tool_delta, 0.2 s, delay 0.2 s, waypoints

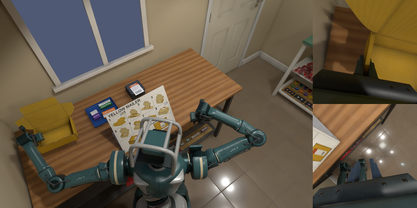R 208 1081 685, -1 98 22, 100 0 4, 28. L -806 1124 605, -24 87 43, 89 2 45, 9. Base. Camera 2095, -4 79 61, 100 5 0

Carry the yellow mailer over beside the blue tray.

R500500501500500500500 L522499575498500504491 B500500500
